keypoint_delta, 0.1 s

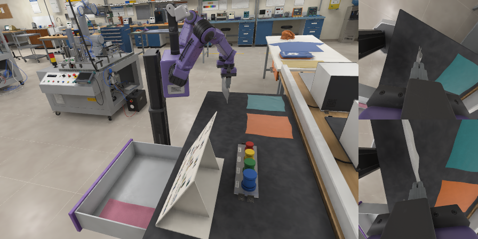R 293 531 1342, 0 100 0, 100 0 -2, 2. L 296 531 1545, 0 100 0, 100 0 -1, 2. Base. Camera 1502, -4 50 87, 100 7 0

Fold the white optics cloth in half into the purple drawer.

R500500500504500500495500500 L500500499495500501504500501 B500500467
